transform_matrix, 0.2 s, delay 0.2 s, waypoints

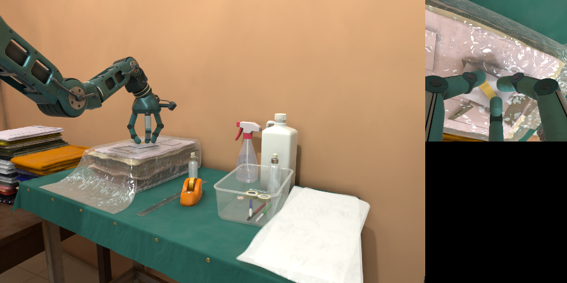R 658 112 139, -2 2 -100, -99 16 2, 26, tips 0 -24 151, 9 5 146, -26 15 152. Camera -76 -643 351, 81 54 -21, 55 -83 0
matrix: -0.157 -0.988 -0.016 0.658 -0.988 0.156 0.015 0.112 -0.013 0.018 -1.000 0.139; gripper: 0.026; thumb: 0.000 -0.024 0.151; index: 0.009 0.005 0.146; middle: -0.026 0.015 0.152

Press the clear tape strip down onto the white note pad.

matrix: -0.157 -0.987 -0.015 0.658 -0.987 0.157 0.015 0.112 -0.013 0.018 -1.000 0.145; gripper: 0.012; thumb: 0.000 -0.014 0.147; middle: -0.010 0.006 0.146
